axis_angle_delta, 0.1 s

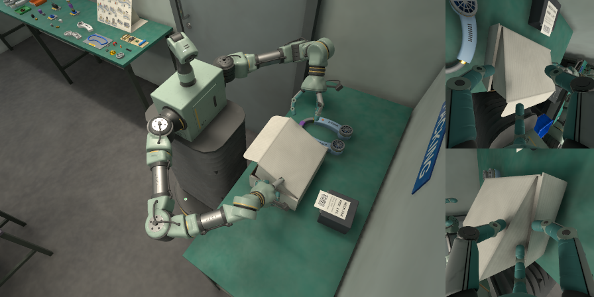R 505 -117 126, 5 79 -61, -39 -55 -74, 52, tips 0 -35 147, 27 16 146, -31 19 146. L 483 181 240, 21 -56 -80, 70 -49 52, 96, tips 0 55 147, 48 -27 147, -49 -28 146. Base. Camera 688 -555 1038, -41 42 -81, 81 58 -10

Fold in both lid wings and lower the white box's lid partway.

right position: 0.0 0.0 -0.1; rotation: -0.53 0.26 -0.80 0.2; gripper: 5.1; thumb: 0.0 0.2 0.0; index: 0.0 0.0 0.0; middle: -0.1 0.0 0.1
left position: -1.3 -2.3 1.2; rotation: 0.52 0.40 0.75 11.9; gripper: 9.6; thumb: 0.0 0.0 0.0; index: 0.0 0.0 0.0; middle: 0.0 0.0 0.0
base: 0.0 0.0 0.0
